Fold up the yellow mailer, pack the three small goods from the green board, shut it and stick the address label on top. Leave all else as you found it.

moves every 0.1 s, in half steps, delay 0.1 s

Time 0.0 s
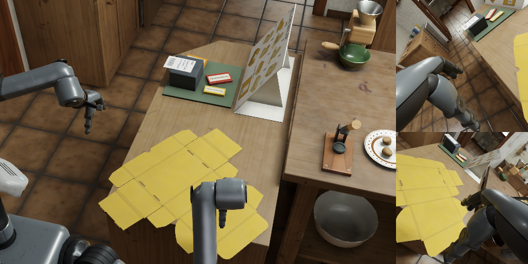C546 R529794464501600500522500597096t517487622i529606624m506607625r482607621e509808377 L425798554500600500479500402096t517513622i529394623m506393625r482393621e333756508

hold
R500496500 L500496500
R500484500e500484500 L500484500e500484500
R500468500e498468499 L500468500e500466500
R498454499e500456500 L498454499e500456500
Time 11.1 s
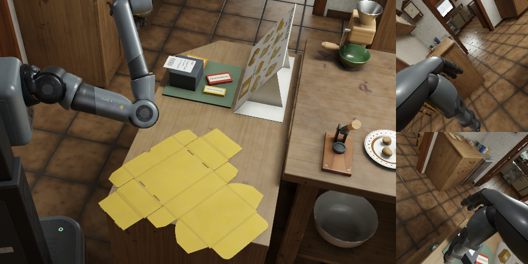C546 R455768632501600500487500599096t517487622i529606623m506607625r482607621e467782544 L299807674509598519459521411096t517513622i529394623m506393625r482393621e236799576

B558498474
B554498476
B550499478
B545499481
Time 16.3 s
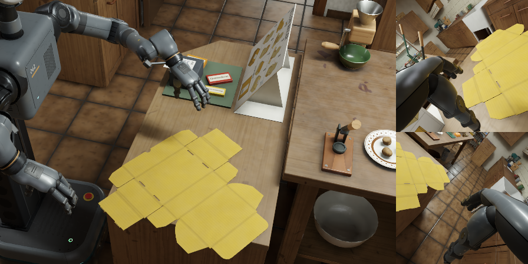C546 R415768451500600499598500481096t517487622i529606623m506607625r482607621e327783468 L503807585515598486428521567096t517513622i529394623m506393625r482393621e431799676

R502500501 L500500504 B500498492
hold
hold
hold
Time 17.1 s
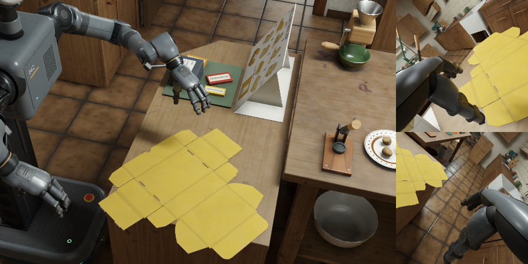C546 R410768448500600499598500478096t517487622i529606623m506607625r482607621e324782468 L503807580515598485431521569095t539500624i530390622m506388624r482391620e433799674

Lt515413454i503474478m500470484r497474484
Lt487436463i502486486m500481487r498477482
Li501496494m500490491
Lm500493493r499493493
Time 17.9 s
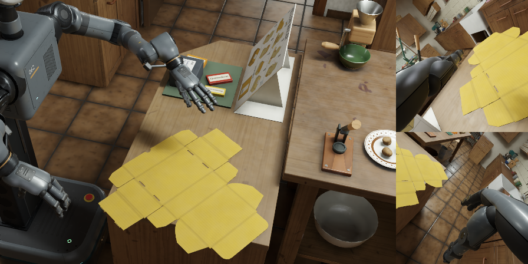C546 R410768448500600499598500478096t521489623i529608623m506607625r482607621e324782468 L503807580515598485431521569026t559398575i533361602m506347602r478356597e433799674

Rt552579469i504531477m500537484r498524488 Lt499499499
Rt515587454i503528476m500534480r497527484
Rt487564463i502514486m500518487r498523482 Lt499500500
Rm500509491
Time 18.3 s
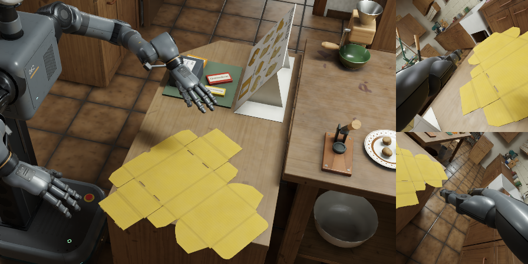C546 R410768449500600499598500478046t580580586i533640601m506647608r479634607e324782468 L503807580515598485431521569026t558397574i533360600m506347602r478356597e433799674

Rt488511494i500500499m500505495r499507493
Rt491506498
Ri500500499
R503506499500502500500i501504495
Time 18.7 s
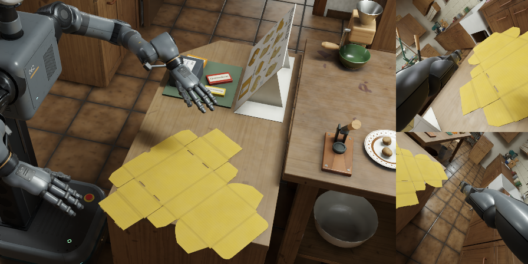C546 R410768448500600499598500478027t561602575i533638602m506653601r478644597e324782468 L503807580515598485431521569027t558397574i533360600m506347602r478356597e433799674

R511518496502504501500e504508502
R518530493501508503500e508514501
R525540491501510503500e510518502
R531552494501512503500e512524503
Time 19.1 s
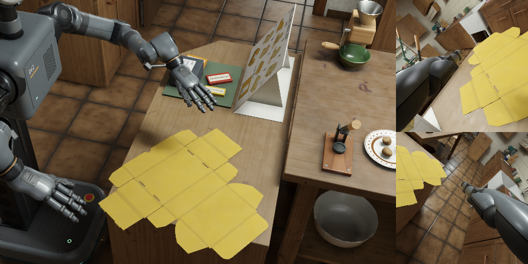C546 R413773447498600500596502473027t558603574i533640600m506653601r478644597e325784469 L503807580515598485431521569027t558397574i533360600m506347602r478356597e433799674

R537562496503514503500e515528504
R543572501501514503500e519532506
R549578508499512502500e520536509
R554584517499512502500e524540510
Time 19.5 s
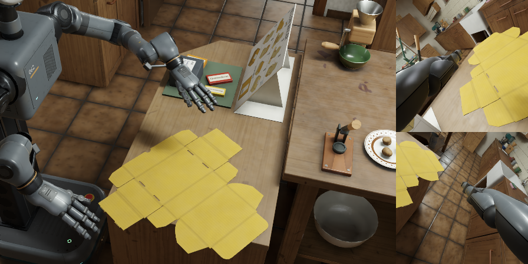C546 R421788447496600502593505464027t558603574i533640600m506653601r478644597e328789469 L503807580515598485431521569027t558397574i533360600m506347602r478356597e433799674

R560586528497510501500e528540512
R565586541494508499500e529542513
R566582554494504498500e530542515
R567576568493502495500e532542518
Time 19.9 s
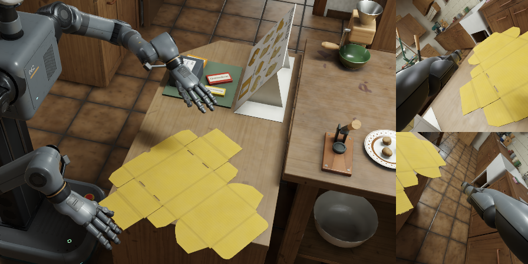C546 R434806453495600500590505457027t558603574i533640600m506653601r478644597e334798471 L503807580515598485431521569027t558397574i533360600m506347602r478356597e433799674

R566568580492498492500e533540521
R563558590493494491500e533538521
R560548598495492487500e530534522
R555540604496490485500e530532522
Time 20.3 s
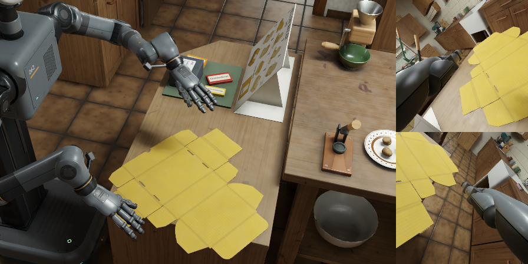C546 R448821471501600496591498459027t558603574i533640600m506653601r478644597e342806475 L503807580515598485431521569027t558397574i533360600m506347602r478356597e433799674

R546530605496488485500
R540522600497488486500
R531514594497488486500
R523508584499488487500e519514512
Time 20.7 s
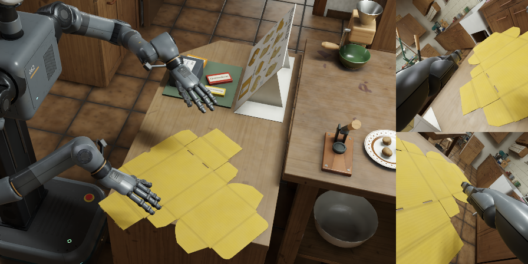C546 R458827493511599493593487466027t558603574i533640600m506653601r478644597e348813480 L503807580515598485431521569027t558397574i533360600m506347602r478356597e433799674

R518504571500490489500e514510508
R511502555501492492500e511508509
R506500537501494494500e508506508
R504500521e503504503
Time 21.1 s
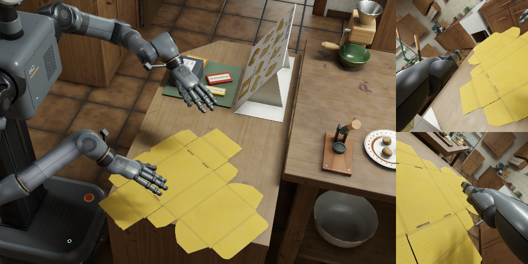C546 R461828507519598494594480473027t558603574i533640600m506653601r478644597e352815482 L503807580515598485431521569027t558397574i533360600m506347602r478356597e433799674

hold
R500500500
hold
hold
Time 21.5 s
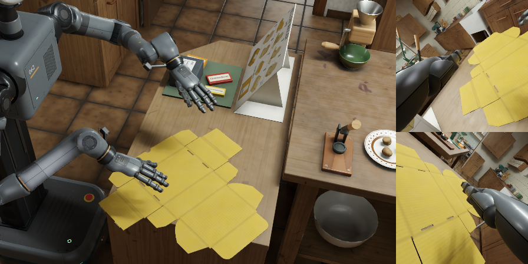C546 R462828508520598494594479473027t558603574i533640600m506653601r478644597e352816483 L503807580515598485431521569027t558397574i533360600m506347602r478356597e433799674

R495518502 L502536490
R489534506 L505574478500498500500
R487542505 L505590474i500500499
R487542505 L504590476500498500500
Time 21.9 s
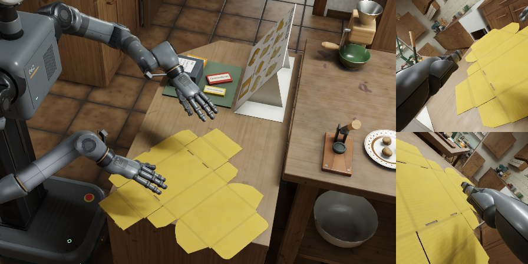C546 R460832509520598494594479474027t558603574i533640600m506653601r478644597e350816484 L504817577515598486430521569027t558397574i533360600m506347602r478356597e432802672

R486544507 L505590478i500500499
R486542507 L503590482500498500500i501496495
R487540505 L502590490
R489542506 L500588496
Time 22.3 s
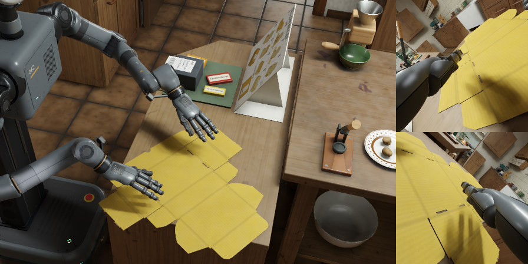C546 R458841510520598494594479474027t558603574i533640600m506653601r478644597e344817486 L505834573514598486430520568026t558397574i533362602m506347602r478356597e428809668

R494544504 L499572497
R497544501 L500552500
R499538502 L500538500
R500528500 L500530500
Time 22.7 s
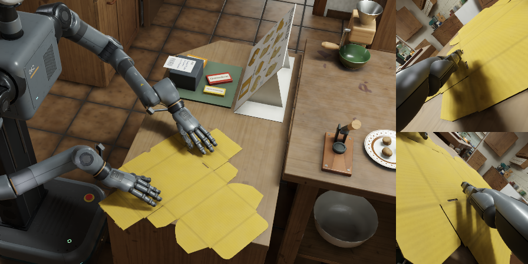C546 R456851511520598494594479474027t558603574i533640600m506653601r478644597e341819489 L505851573514598486430520568026t558397574i533360600m506347602r478356597e424814665

R500520500 L500522500
R498520499i500502497 L499518502500498500500i500498497
Ri500502497 Li500498497
Ri500501498r500500499 L502512501
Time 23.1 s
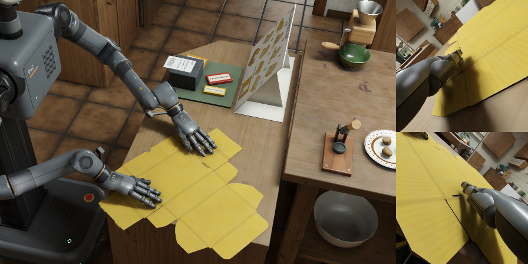C546 R456854511522597494594477474029t558603574i533643597m506655599r478645597e339819491 L504854573516597484430523567029t558397574i533358597m506346600r478356597e422815665

Rm500497503r500499500 Li500499498
Ri500497502m500497504 Li500499497m500502503
Ri500497502m500496504r500499501 Li500499497m500503503
R503512499i500497502m500496505r500501500 L502512501i500499497m500503504
R503514497501498507500i500501497r500500501 L499514502505498504500i500503501
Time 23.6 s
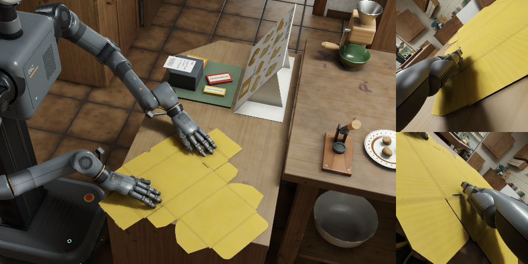C546 R456854511523597494594477474029t558603574i533642597m506654600r478644596e339819491 L504854573517597484430523567029t558397574i533357597m506345600r478356596e422816665

R506514492501490507500i500501496m500496505 L485514509505490504500i500500497m500504504
R513514486501482507500i500502495e512476462 L473514517504482506500m500503504r500501502
R517512481501478507500m500495506 L465512520504478506500i500500497m500504505
R519510482501478507500i500499498r500499501 L465510522502476505500i500500499m500506507
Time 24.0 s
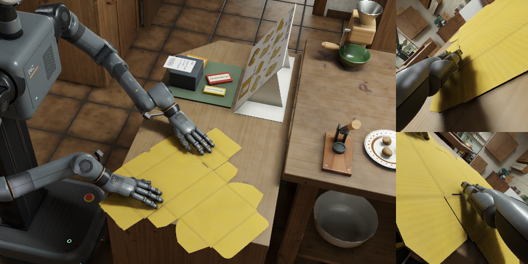C546 R457855510524597495595476480030t558603574i533644594m506655599r478645596e339817487 L501855574518597485426523563030t558397574i533357594m506344597r478354595e417818665

R520510485501478507500i500499502m500494507 L465510520502474505500i500500501m500506507r500502502
R521510487501476509500i500499504 L463512519504476506500i500500502r500502502
R522510485501476509500r500498502 L464512517504476506500i500501504m500507508
R523512488501476507500i500497504m500493508 L463512515502476505500i500501502m500508509r500503504e461516494
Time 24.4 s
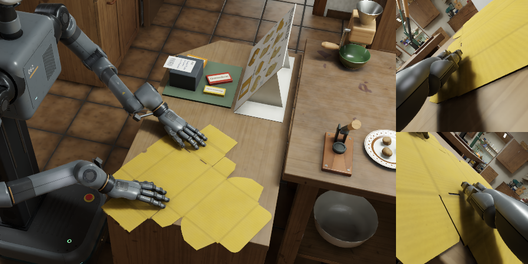C546 R461855507524597498597476497030t558603574i534644594m506655598r478645596e343811479 L494855578520597488416523549030t558397574i534356593m506344597r478354595e407824664

R523512488501478507500i500498502m500493508 L463512515502474505500i500501502m500509510r501504505e465516491
R524512491501478509500m500492508 L463512515504474506500i500501502m500510510
R525512491501478509500i500499502m500492508 L464512513503476508500m500510510r500503503
R525514491501476509500i500498503m500492508 L466514509501476507500i500502503m500510510
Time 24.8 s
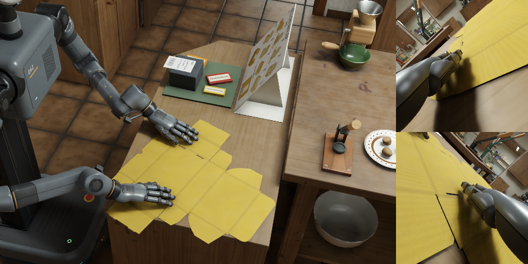C546 R466854505524597502596476514029t558603574i533643595m506654600r478644597e348804472 L486855580523597492409524534030t558397574i533356595m506345599r478355596e398827662

R527514494501476509500m500492509r500499502 L465514507501474507500r500503503
R526514496500478511500i500499502 L465514507503474508500i500501501
R528514497498478510500r500499501 L465516507502476510500i500502502m500510510
R529514499498476510500i500498502r500498501 L465516505501476509500r500503503
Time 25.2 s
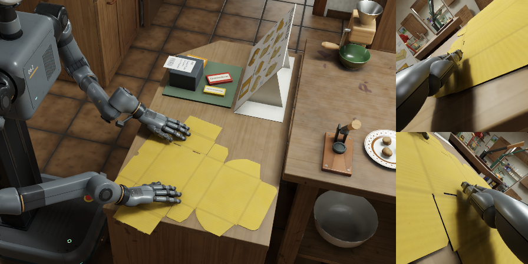C546 R472854504524597507592475530029t558603574i533643596m506654600r478644597e357796466 L478854581524597496405524518029t558397574i533357596m506346600r478356597e390830659

R528514501498476510500i500497503m500491509r500499501 L466516503501474509500
R526514500498478510500i500498502m500491509e563448486 L469516502501476509500m500510511
R516514498i500499501 L481516505501484509500r500503504
R505514498497496512500r500499500 Li500501501
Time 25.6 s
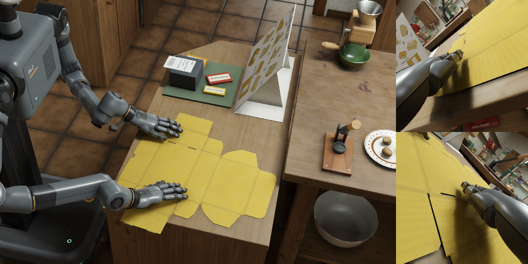C546 R477854504523597510586475544029t558603574i533643596m506653601r478644597e367786462 L472854581525597499403525503028t558397574i533357596m506347600r478356597e384832654

Rr500500499 Lr500502503
Rm500492509
Lm500511511r500502502
R500514500 L500514504m500511512r500503503
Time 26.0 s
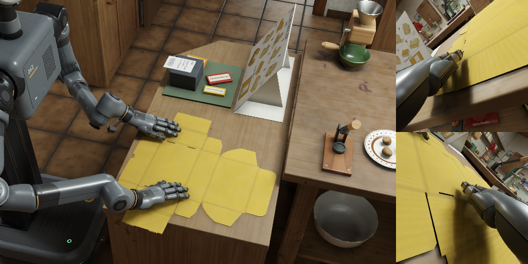C546 R478854504522597512585475547029t558603574i533643596m506653601r478644597e369784462 L470854581525597500403525500029t558397574i533357596m506346600r478355597e383831653

R502514501496500509500 L498512504
R513514499496492509500m500491509 L487512499500488511500m500512512r500503502
R524514499495482511500 L476514496498478510500r500502502
R529514499495478511500 L473514493499476508500e487506468
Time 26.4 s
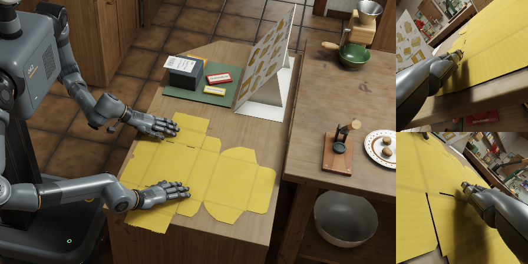C546 R480854504522597512583475550029t558603574i533643596m506653601r478644597e371783462 L468854581524597501403524496028t558397574i533358597m506347602r478357598e383832652

R527514498496480509500 L475514492501478509500e501506477
R517512501498488510500 L486514496499486508500e506504485
R506512501m500491510 L496514500499494508500m500510510e501500492
Lr500501501e500500496
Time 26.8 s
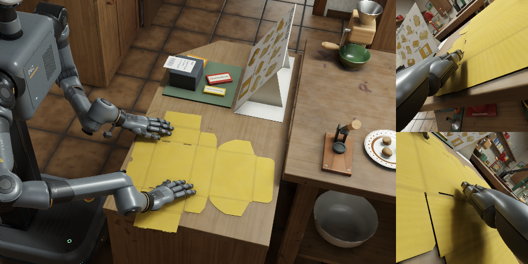C546 R485854504521597514576475560029t558603574i533643596m506653601r478644597e379781463 L464854579525597504404525485028t558397574i533358597m506347601r478356598e382833648

Lm500511511
R500510500m500492508 L499508502
R500496500 L501472503i500500501e529498504
R501478498 L503436503499500508500m500512511e541496500
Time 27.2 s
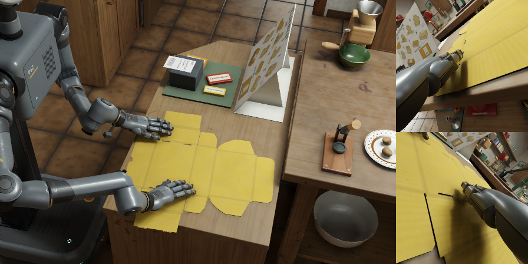C546 R484854504520597515577475559028t558603574i533642597m506653602r478644597e379781463 L464853579523597504404524484028t558397574i533358597m506347602r478356598e382833648

R501464498m500492507 L507430503499514508500i500500499m500508507r500499499e532496501
R498454499496500505500i500500499 L507442503501526507500i500499498m500493494e524496510
R497452501496502505500i500501499m500504496 L513452506502532505500m500491491e526494520
R499454502496504505500i500501499m500507494 L521456507500534504500i500498497m500492492
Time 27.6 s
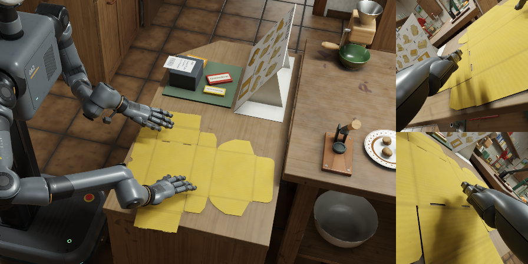C546 R484846504517598512577479560024t558603574i533642597m506644610r478644597e379776461 L465840580519598502402519497024t558397574i533359599m506353608r478356597e389832650

R497458503498506506500m500506494 L528460506500534504500m500496495
R493456501498506506500m500504496 L530464506502534505500
R488456502498506506500 L532464507503534503500
R488458502497504503500 L534466508501534503500
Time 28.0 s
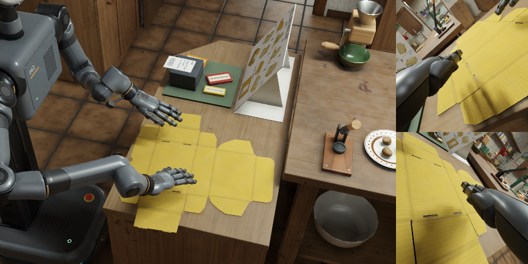C546 R483836504513599510581484557028t558603574i533643596m506652602r478644597e377771460 L471832581515599499404515523027t558397574i533359599m506348602r478356597e396830654

R488460503497504503500 L534466508500534504500
R488458503498506506500e489470495 L534468508500532504500
R486458503498506506500e489468495 L534468506501532503500
R485460504498504504500 L534468506501534503500
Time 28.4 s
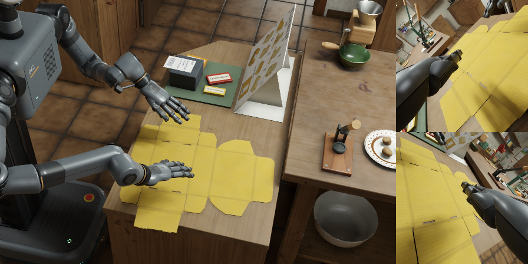C546 R480827504510599507583487554029t558603574i533643596m506653601r478644597e375765458 L478824582511599496413511547027t558397574i533359599m506347601r478356597e405827657

R485460504498504506500 L534466508500534504500
R486458503496506505500 L534466506500532504500
R486460503496506505500 L536468507501532503500
R486462503498504504500 L532470507501532503500
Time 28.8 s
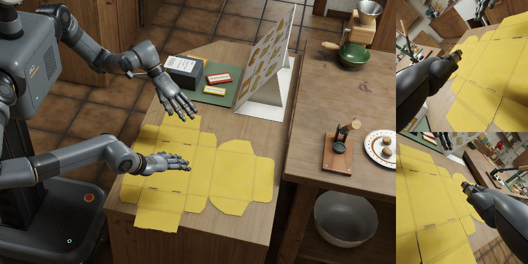C546 R477818505508600504586491551029t558603574i533643596m506653601r478644597e372759458 L486817584507600495427508568027t558397574i533359599m506347601r478356597e415822659

R490476502 L520480504501520503500
hold
hold
R500500500 L498500499
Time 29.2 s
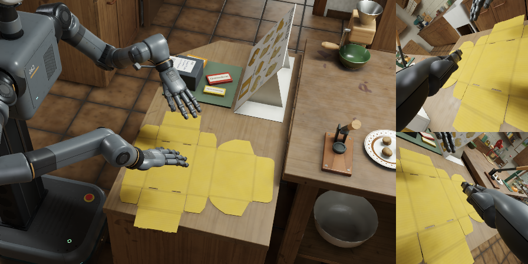C546 R475814506506600504586493550029t558603574i533643596m506653601r478644597e371756458 L490814585505600495436507577027t558397574i533359599m506347601r478356597e422818659

hold
hold
Lt503502501i500499499m500501501
Lt518518511i499507507m500519515r501508508
Lt522547529i498520517m500571521r505547523
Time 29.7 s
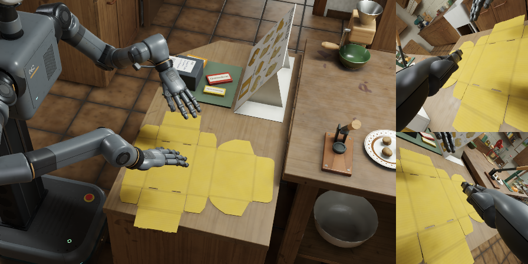C546 R475814506506600504586493550029t558603574i533643596m506653601r478644597e371756458 L489814584505600495436507576028t560398575i533359599m506349603r478356598e422818659

Lt500574544i497527520m500600489r508589505
Lt458589539i497526516m500580460r507588465
Lt444571521i498518509m500536458r504552448
Lt457537505i499509504
